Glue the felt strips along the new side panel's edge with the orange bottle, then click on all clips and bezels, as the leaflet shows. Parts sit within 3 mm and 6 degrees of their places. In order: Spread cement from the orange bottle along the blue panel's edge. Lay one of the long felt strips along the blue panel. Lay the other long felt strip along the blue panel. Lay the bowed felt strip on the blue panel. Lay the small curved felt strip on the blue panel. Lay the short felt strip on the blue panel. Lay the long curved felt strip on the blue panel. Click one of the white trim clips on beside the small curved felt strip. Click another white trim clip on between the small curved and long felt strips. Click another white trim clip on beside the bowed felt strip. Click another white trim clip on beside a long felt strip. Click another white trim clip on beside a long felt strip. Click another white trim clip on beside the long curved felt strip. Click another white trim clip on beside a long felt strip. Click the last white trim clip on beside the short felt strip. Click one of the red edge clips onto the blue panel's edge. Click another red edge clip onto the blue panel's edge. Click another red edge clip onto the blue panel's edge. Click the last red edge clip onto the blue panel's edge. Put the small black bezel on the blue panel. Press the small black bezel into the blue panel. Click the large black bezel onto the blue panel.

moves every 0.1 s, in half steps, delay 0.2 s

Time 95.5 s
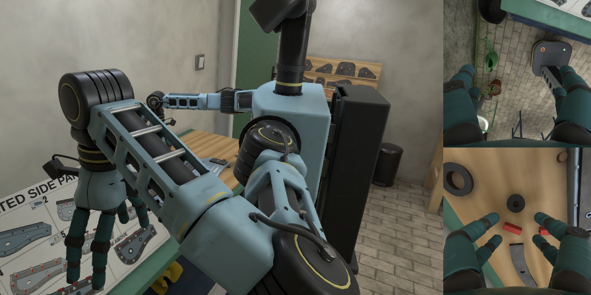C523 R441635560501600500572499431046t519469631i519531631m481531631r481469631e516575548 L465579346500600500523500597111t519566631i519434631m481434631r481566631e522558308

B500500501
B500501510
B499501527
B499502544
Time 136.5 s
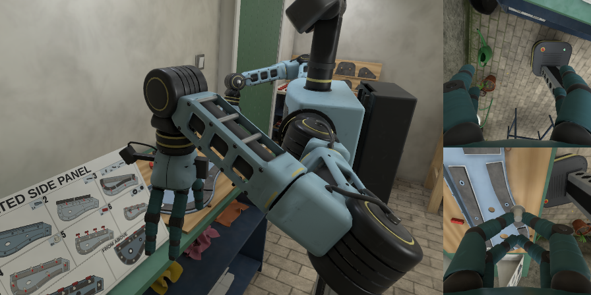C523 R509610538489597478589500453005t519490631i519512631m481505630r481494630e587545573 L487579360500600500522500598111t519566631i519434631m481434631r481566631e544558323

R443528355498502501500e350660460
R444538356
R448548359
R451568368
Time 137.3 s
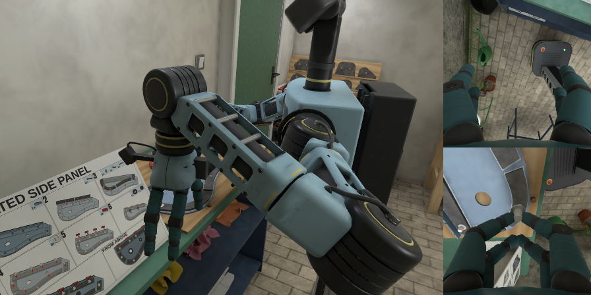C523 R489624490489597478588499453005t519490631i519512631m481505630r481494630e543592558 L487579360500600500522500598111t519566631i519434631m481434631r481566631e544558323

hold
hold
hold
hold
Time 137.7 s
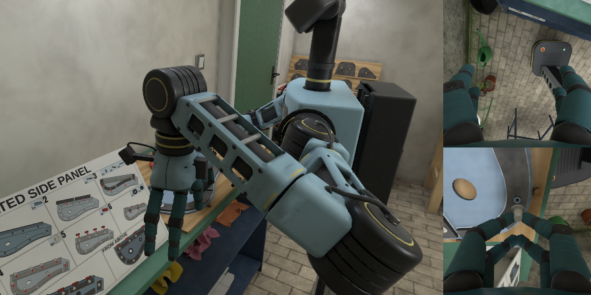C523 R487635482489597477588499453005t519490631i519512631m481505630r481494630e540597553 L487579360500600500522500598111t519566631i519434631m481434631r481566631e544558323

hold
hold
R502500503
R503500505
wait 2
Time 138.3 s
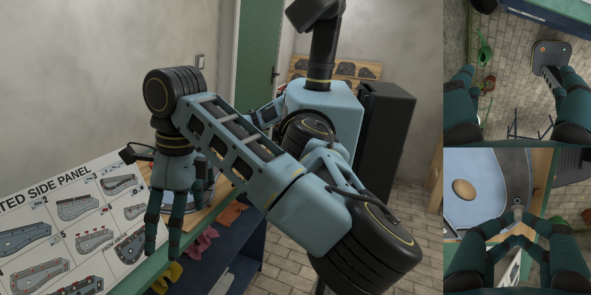C523 R487635482488597477588500453005t519490631i519512631m481505630r481494630e541597553 L487579360500600500522500598111t519566631i519434631m481434631r481566631e544558323

hold
R500504500
R499512498
R501524497
R502534499499500503500
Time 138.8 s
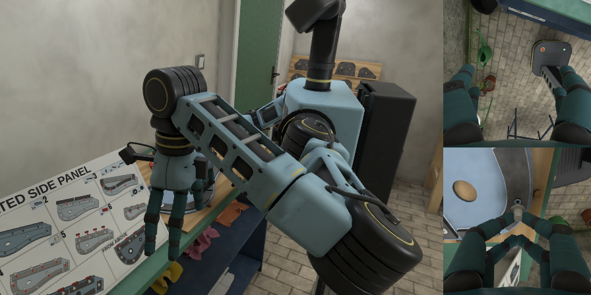C523 R487635483488597477588500453005t519490631i519512631m481505630r481494630e541597553 L487579360500600500522500598111t519566631i519434631m481434631r481566631e544558323

R502534499
R503530501
R503524501
R503522501
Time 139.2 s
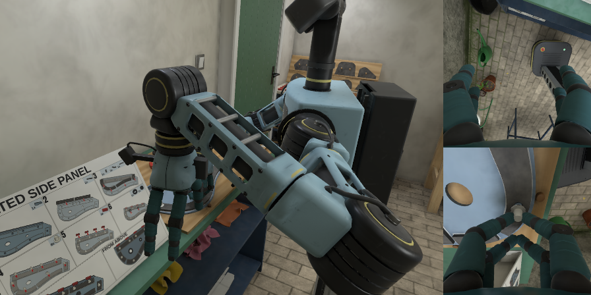C523 R486640482488597477588500453005t519490631i519512631m481505630r481494630e542598553 L487579360500600500522500598111t519566631i519434631m481434631r481566631e544558323

R501518502
R501520502
hold
hold
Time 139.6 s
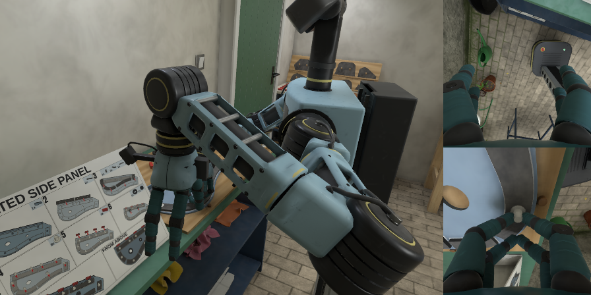C523 R486643482487596477588501453005t519491631i519512631m481505630r481494630e543599553 L487579360500600500522500598111t519566631i519434631m481434631r481566631e544558323

hold
R502510503t500506497i500490496m500492496r500508496
R502506503t500499500i500499500m500501500r500501500
R502502503t500498500i500502500m500502500r500498500
R501498502t500496500i500504500m500504500r500496500
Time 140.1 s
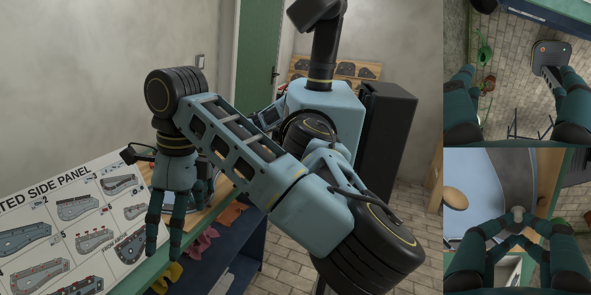C523 R486643482487597478588501453005t518491630i519512630m481505630r481494630e543599552 L487579360500600500522500598111t519566631i519434631m481434631r481566631e544558323

Rt500494500i500506500m500508500r500492500
R503494501t500493500i500507500m500508500r500492500
R503490501500500500500t500496501i500507501m500507501r500493501
R503482501t500499501i500501501
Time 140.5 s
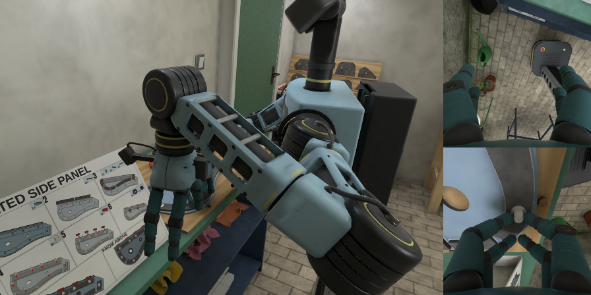C523 R486643482488597477588500453013t518486630i519516630m481510630r481490630e543599553 L486579360500600500522500598111t519566631i519434631m481434631r481566631e544558323

R503464501i500497501
R503440505t500499500i500497500m500502500r500498500
R511408519500498500500t500499500m500502500
R523386538500494500500
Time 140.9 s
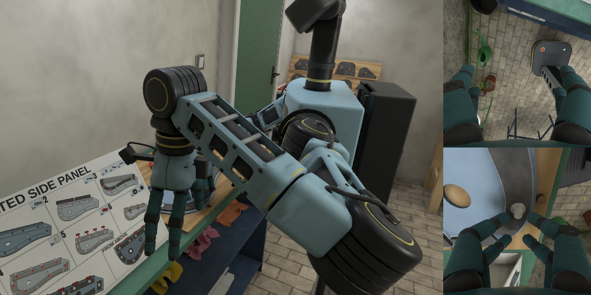C523 R486640482488597477588500453021t518483631i519520631m481516631r481484631e542598553 L487579360500600500522500598111t519566631i519434631m481434631r481566631e544558323

R536382564500492500500r500499500
R550390587500488500500
R560410604501486497500
R566426614501484497500
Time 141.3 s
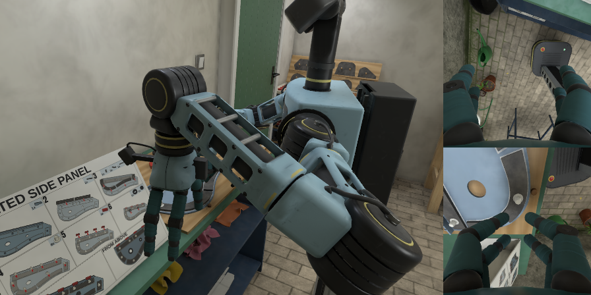C523 R489623488487596477589501455020t518482631i519518631m481518631r481482631e542592558 L487579360500600500522500598111t519566631i519434631m481434631r481566631e544558323

R569440622501482497500
R572452627501482497500
R573462626501482497500
R572472624502482499500e659300500
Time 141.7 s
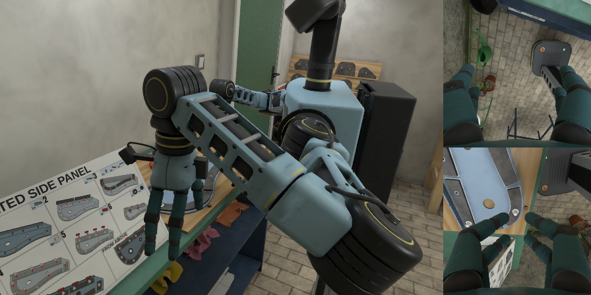C523 R500608507489596476593501463020t518482631i519518631m481518631r481482631e558578571 L487579360500600500522500598111t519566631i519434631m481434631r481566631e544558323

R573480626502482499500e646298464
R575486632502482499500e625338441
R578494642502482499500e603390434
R580504645500482500500
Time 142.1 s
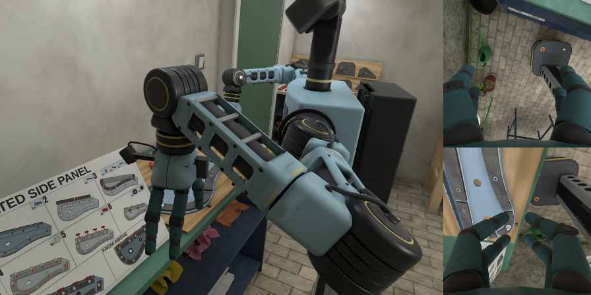C523 R512603529493597475596500474020t518482631i519518631m481518631r481482631e586546573 L487579360500600500522500598111t519566631i519434631m481434631r481566631e544558323

R579514639500482500500
R575524632502482499500
R574534628502482499500
R575546628502482496500
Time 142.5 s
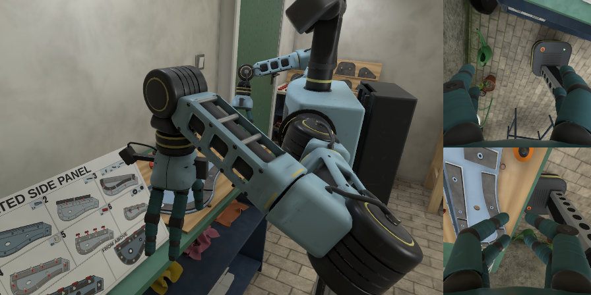C523 R526603553495596474599501484020t518482631i519518631m481518631r481482631e602531562 L487579360500600500522500598111t519566631i519434631m481434631r481566631e544558323

R572562624501482497500
R568576620503484498500
R560592604502486499500
R550600587503488498500
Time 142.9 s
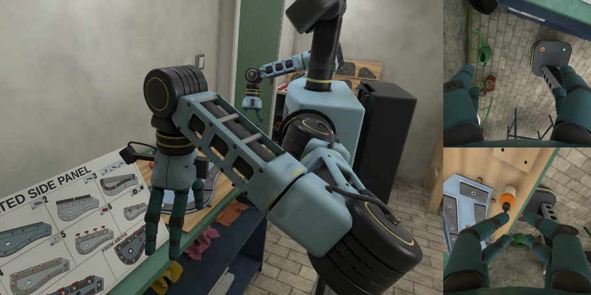C523 R538611576498596473600501494020t518482631i519518631m481518631r481482631e605531561 L487579360500600500522500598111t519566631i519434631m481434631r481566631e544558323

R536602560503490498500
R524592537
R513562518503496498500
hold
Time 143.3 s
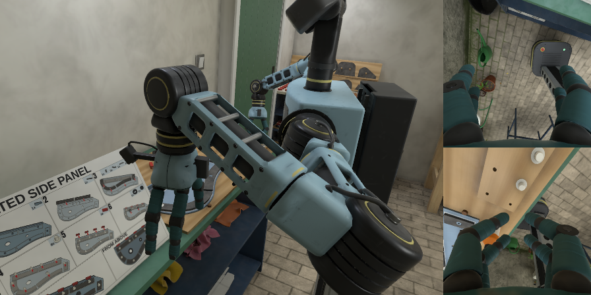C523 R547627592499596473600501502020t518482631i519518631m481518631r481482631e600537566 L487579360500600500522500598111t519566631i519434631m481434631r481566631e544558323

hold
hold
hold
hold
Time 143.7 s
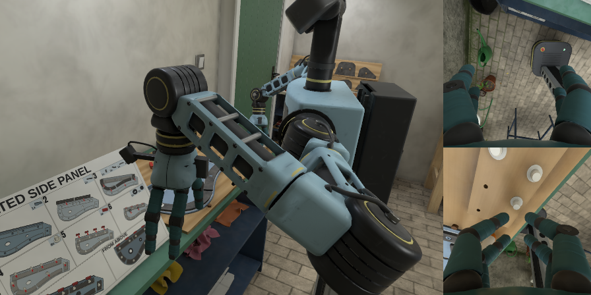C523 R549635595501596474600500503020t518482631i519518631m481518631r481482631e598540568 L487579360500600500522500598111t519566631i519434631m481434631r481566631e544558323

hold
R501500497
R500500496
hold
hold
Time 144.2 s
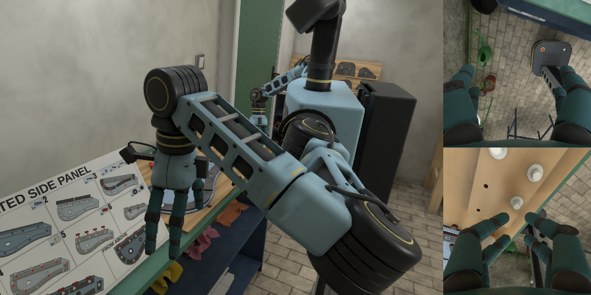C523 R549635594501597474600500503020t518482631i519518631m481518631r481482631e598540568 L487579360500600500522500598111t519566631i519434631m481434631r481566631e544558323

hold
R499514498
R499528498
R499540498
R499542498t500505500i500495500m500494500r500505500
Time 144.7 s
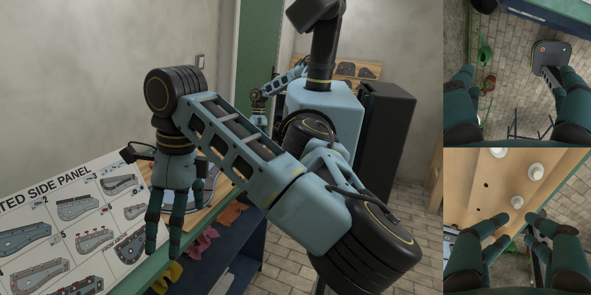C523 R548635594501597474600500503020t518482631i519518631m481518631r481482631e598540568 L487579360500600500522500598111t519566631i519434631m481434631r481566631e544558323

R501532497
Rt500505500
R502504499t500505500i500495500m500494500r500505500
R502500499t500505500i500495500m500494500r500505500
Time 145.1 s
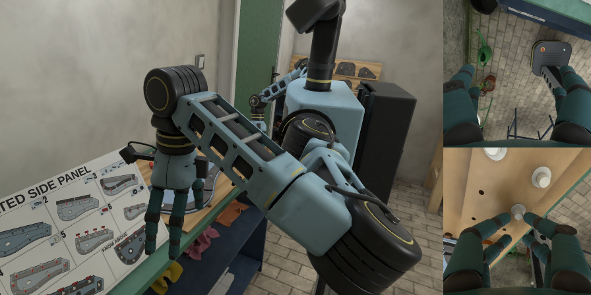C523 R548642594501596474600500503013t518485631i519515631m481515631r481485631e595544570 L487579360500600500522500598111t519566631i519434631m481434631r481566631e544558323

Rt500501500i500500499m500494500
Rt500500499i500500499m500494499r500505500
Rr500505500
Rm500497500r500505500
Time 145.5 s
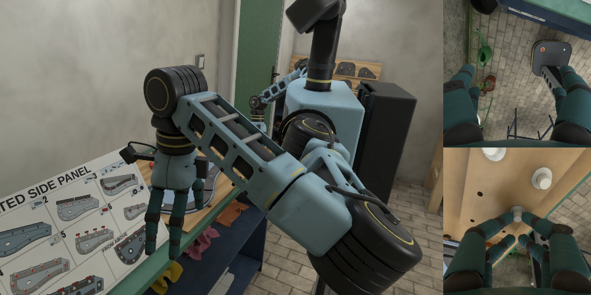C523 R548643594501597474600500503009t518488632i519514632m481508631r481490631e595544570 L487579360500600500522500598111t519566631i519434631m481434631r481566631e544558323

Rt500504499i500495499m500495498r500504498
Rt500509497i500488495m500488494r500511494
R502494499t500513495i500481492m500481490r500517490
R499484498t500513494i500481491m500481489r500517490
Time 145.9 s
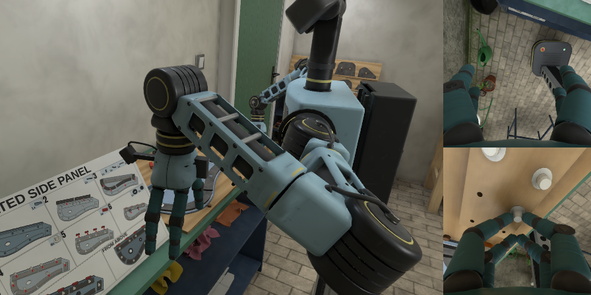C523 R548643594501597474600500503010t518488631i519514631m481506632r481493632e595544570 L487579360500600500522500598111t519566631i519434631m481434631r481566631e544558323

R496466498i500481491
R485452495r500517491
R450452486t500510496i500484493m500485492r500514493e499508503
R407464474i500482492m500483491r500516492e477532516
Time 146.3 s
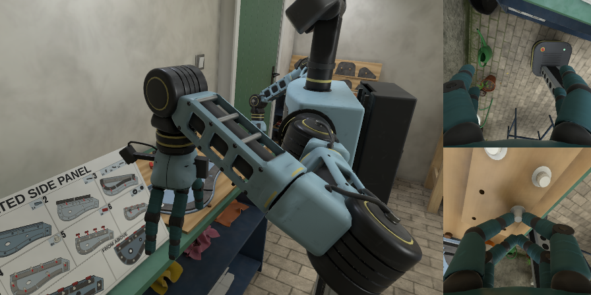C523 R548641594501597474600500504006t518490630i519513631m481504631r481494630e596543569 L487579360500600500522500598111t519566631i519434631m481434631r481566631e544558323

R371478463t500511495i500481491m500482490r500517491
R356488458t500508497i500486494m500488493r500512494
R351492450t500507498i500488496m500489495r500510496
R352494444t500505499i500491497m500492497r500507497
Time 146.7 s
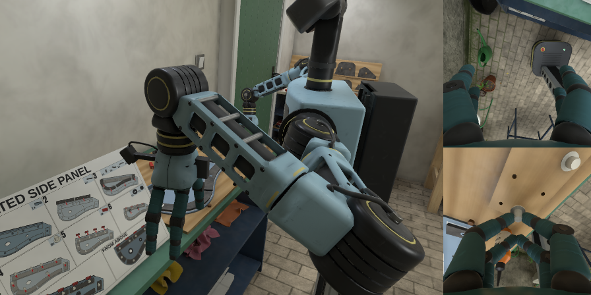C523 R535634590501597474600500504006t518490630i519513631m481504631r481494630e593546571 L487579360500600500522500598111t519566631i519434631m481434631r481566631e544558323

R358494434t500506498i500489496m500490496r500509496
R362496426t500508497i500487495m500488494r500511495
R369496413t500509495i500485493m500486492r500513493
R374496403t500511495i500483492m500484491r500515492
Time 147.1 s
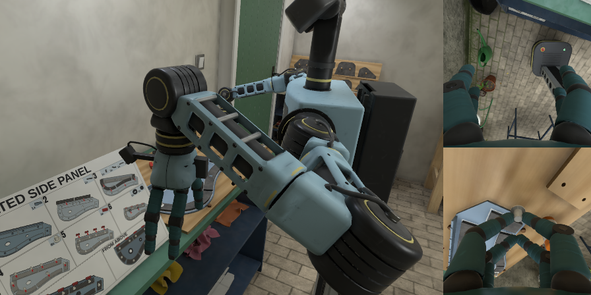C523 R508633581502596474600499504007t518490631i519513631m481505631r481493631e578559575 L487579360500600500522500598111t519566631i519434631m481434631r481566631e544558323

R384498392t500511495i500481491m500483490r500517491
R394498386t500510496i500484493m500485492r500515493
R405500377t500511495i500482491m500483490r500517491
R415500369t500512495i500481491m500482490
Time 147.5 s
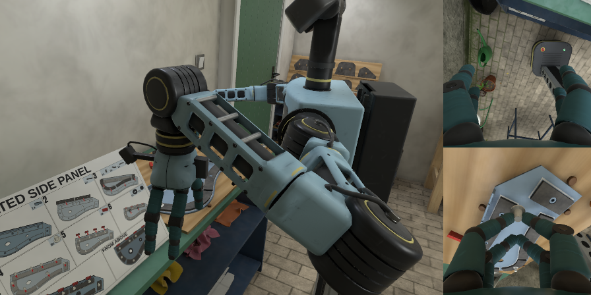C523 R486632565502597474600499504006t518490631i519513631m481504631r481493631e561571573 L487579360500600500522500598111t519566631i519434631m481434631r481566631e544558323

R421502361t500510496i500483492m500484491r500516492
R430502356t500509496i500485493m500486492r500514493
R435504357t500510495i500483492m500484491r500516491
R444508364t500512495i500481491m500482490r500518490
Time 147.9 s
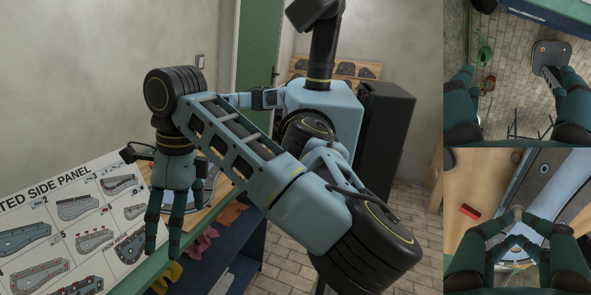C523 R469633542502597474600499504006t518490631i519513631m481504631r481493631e544577566 L487579360500600500522500598111t519566631i519434631m481434631r481566631e544558323

R457510390
R473508423
R486504462
R496502486t500510496i500484493m500485492r500515493
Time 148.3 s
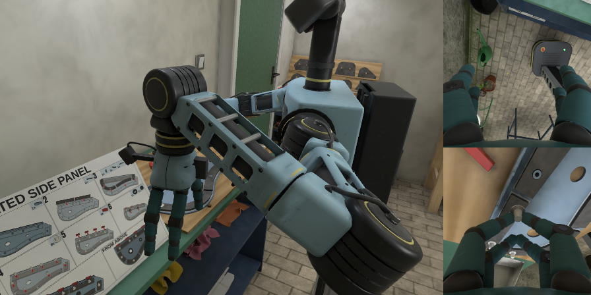C523 R459634518502597474600499504006t518490630i519513631m481504631r481494630e531581556 L487579360500600500522500598111t519566631i519434631m481434631r481566631e544558323

R501500497t500506498i500489496m500491495r500509496
R503500501t500505499i500491497m500493497r500507497
R503498501498500501500t500505498m500492496
hold
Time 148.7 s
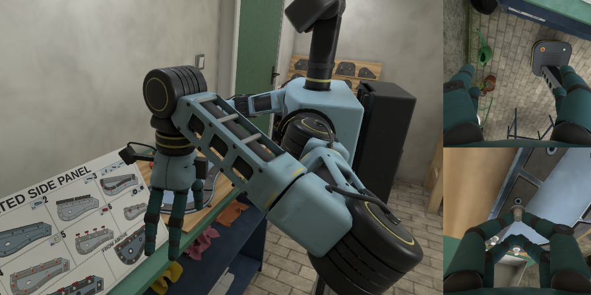C523 R457635513501597474600500504006t518490631i519513631m481504631r481493631e528582554 L487579360500600500522500598111t519566631i519434631m481434631r481566631e544558323

R503500501
R503510501
R503522501
R504532500
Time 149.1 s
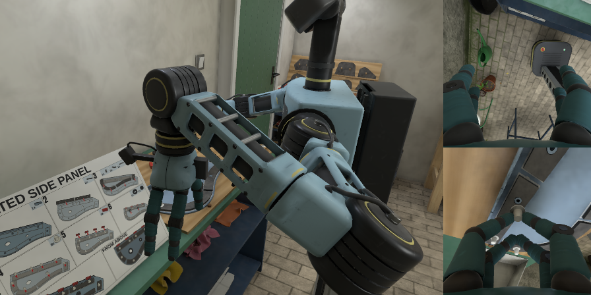C523 R457635513501596474600500504007t518489631i519513631m481505631r481493631e528582554 L487579360500600500522500598111t519566631i519434631m481434631r481566631e544558323

R504534500
R504532500
R503526501
R503522501
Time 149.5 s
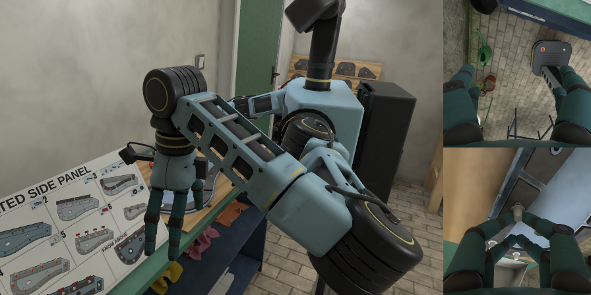C523 R457640513501596474600500504007t518489631i519513631m481505631r481493631e529584553 L487579360500600500522500598111t519566631i519434631m481434631r481566631e544558323

R503518501
R503520501t500506498i500489495m500490495r500510495
R501518502t500507497i500487494m500488494r500511494
R501518502t500508497i500485494m500486493r500513494
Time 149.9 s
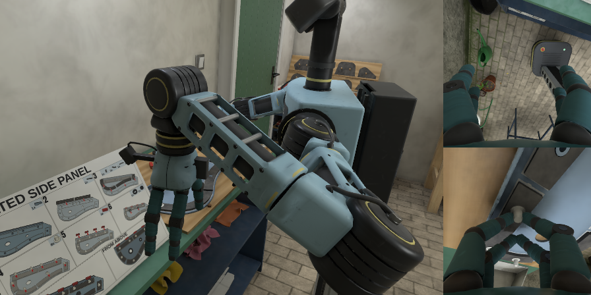C523 R457643513501596474600500504006t518490631i519513631m481505631r481493631e529585552 L487579360500600500522500598111t519566631i519434631m481434631r481566631e544558323

Rt500509496i500484493m500484491r500515492
Rt500511495i500482492m500483490r500517491
Rt500512495i500481492m500482490
hold
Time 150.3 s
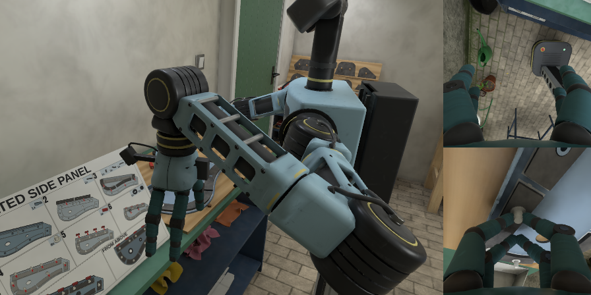C523 R457644513500597474600501503006t518491630i519513630m481504630r481493630e528585552 L487579360500600500522500598111t519566631i519434631m481434631r481566631e544558323

Rt500508497i500486495m500487493r500513493
R504508502t500503499i500495499m500495498r500505498
R504502502t500499500i500501500m500501500r500499500
R504498502t500497500i500504500m500503500r500497500
R503496501t500496500i500504500m500504500r500496500
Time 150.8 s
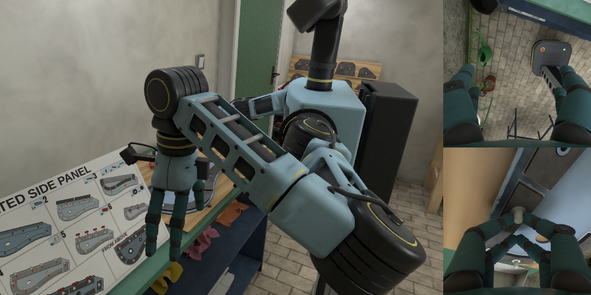C523 R457644513500597475600500503006t518491630i519513630m481504630r481493630e528585552 L487579360500600500522500598111t519566631i519434631m481434631r481566631e544558323

R503492501
Rt501502501i500498501m500497500r500504500
R503492501t501502501i500498501r500504500
R503494501
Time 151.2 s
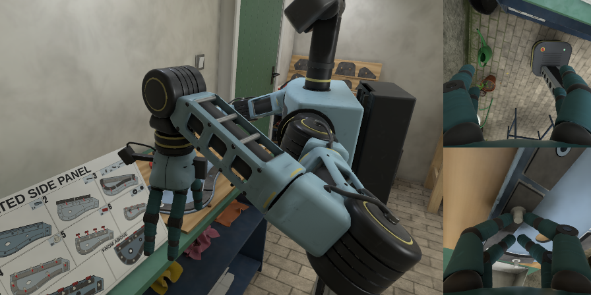C523 R457643513501597474600500504013t518487630i519516630m481508631r481489631e529585553 L486579360500600500522500598111t519566631i519434631m481434631r481566631e544558323

Rt500499500i500497500m500498500r500504500
R503500501t500499500i500496500
Ri500496500
Ri500499500r500502499
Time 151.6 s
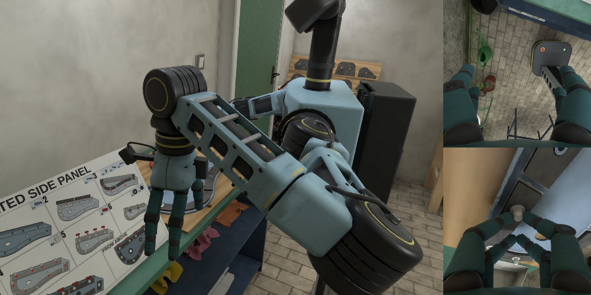C523 R457642513501596474600500504010t519488631i519515631m481506631r481492631e529585553 L487579360500600500522500598111t519566631i519434631m481434631r481566631e544558323

Rt500504499i500495498m500492497r500507497
R501500502t500506498i500492497m500489495r500510495
R501502502m500490495
R501504502t500505498m500490495
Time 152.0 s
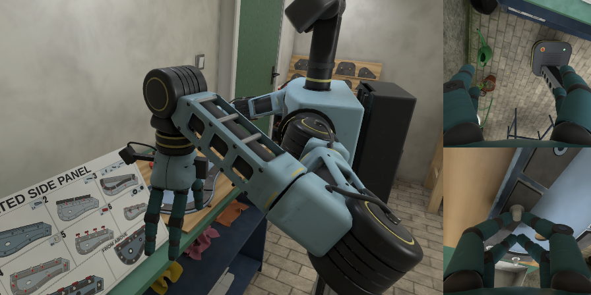C523 R457642513501596474600500503009t519487631i519513631m481506632r481493631e529585553 L487579360500600500522500598111t519566631i519434631m481434631r481566631e544558323

R503510501r500510495
R503516501t500505498i500491496m500489495
R503518501t500506498i500489496m500488494r500512494
R502520503t500507497i500488495m500486493r500514493
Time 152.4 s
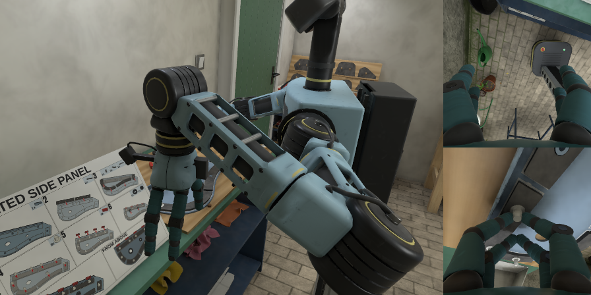C523 R457643513501596474600500504006t519489630i519512631m481505631r481494631e529585553 L487579360500600500522500598111t519566631i519434631m481434631r481566631e544558323

Rt500508497i500486494m500484492r500516492
Rt500510496i500485493m500482490r500518491
Rt500511496i500483493m500481489r500520490
Rm500480489
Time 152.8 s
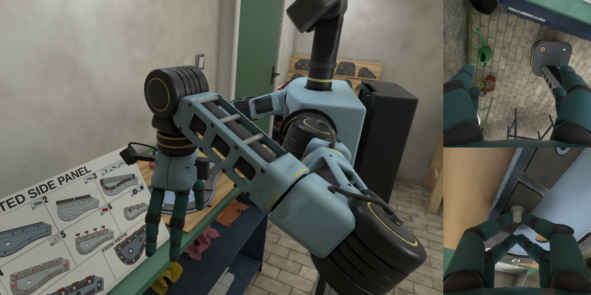C523 R457644512500597474600501503005t519489630i519511630m481505631r481494631e529585552 L487579360500600500522500598111t519566631i519434631m481434631r481566631e544558323

hold
Rt500508497i500487495m500485492r500515492
R502512503t500503499i500495499m500495498r500505498
R502506503t500499500i500501500m500501500r500499500
R502502503t500497500i500503500m500503500r500497500
R502498503t500495500i500506500m500505499r500495499
R502496503t500492501i500507501m500510499r500491499
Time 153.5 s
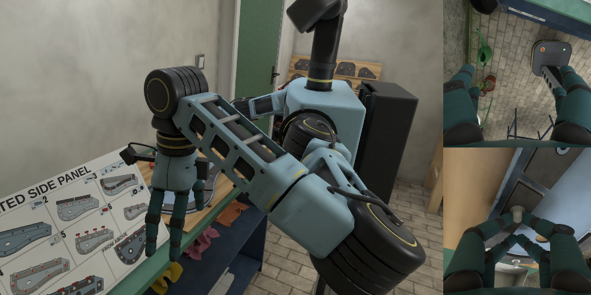C523 R457644512500597474600500503006t518489630i519512630m481506632r481493631e528585552 L487579360500600500522500598111t519566631i519434631m481434631r481566631e544558323

R504494502t500491502i500508502m500509500r500492500
R503492501i500505501
R503486501t500500501i500499501
R503472501t500503500i500497500
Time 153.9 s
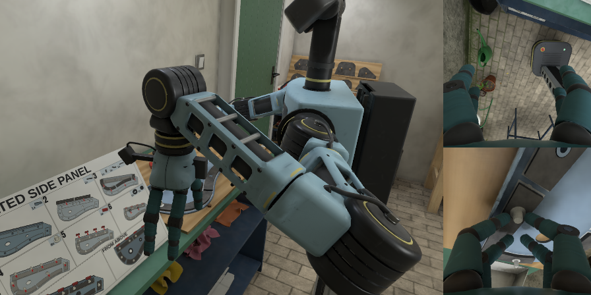C523 R457643513501596474600500503020t518482630i519519630m481514631r481486631e529585553 L486579360500600500522500598111t519566631i519434631m481434631r481566631e544558323

R506456506t500502500i500498500m500502500r500498500
R518454529
R532460558
R550472591
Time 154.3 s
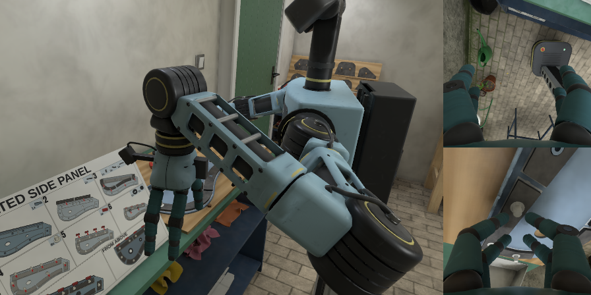C523 R457639513501596474600500503020t518482631i519518631m481517631r481483631e529584554 L487579360500600500522500598111t519566631i519434631m481434631r481566631e544558323

R565482615
R574490631
R579494635
R583496634
